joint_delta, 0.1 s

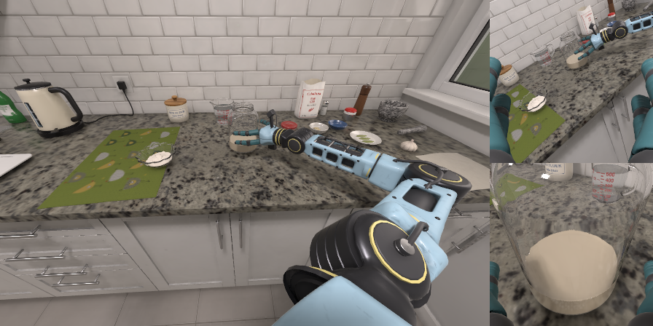R joints 110 112 -114 108 78 -9 94, 522 -551 1000, 98 -5 -21, -5 -100 -1, 112, tips 19 -77 124, 19 75 125, -19 75 125, -19 -75 125. L joints 48 37 -5 127 -74 67 -119, 385 67 1229, 19 -98 -7, -92 -15 -35, 112, tips 19 66 131, 19 -66 131, -19 -66 131, -19 66 131. Torso joints 613. Camera 111 -66 1327, 53 -59 -61, -74 -67 0

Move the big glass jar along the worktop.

R543449450457419509588500t500499500i500502499m500502499r500498499
